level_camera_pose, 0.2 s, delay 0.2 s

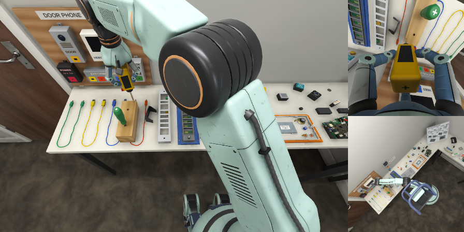R -186 426 429, -1 100 3, -98 -2 20, 41, tips 0 -30 145, 26 14 145, -23 12 145. Base. Camera 682, 0 85 52, 100 0 0
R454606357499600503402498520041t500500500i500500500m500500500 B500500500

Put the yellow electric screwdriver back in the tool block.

R446606352499600503411498546026t501529485i467470473m516487491
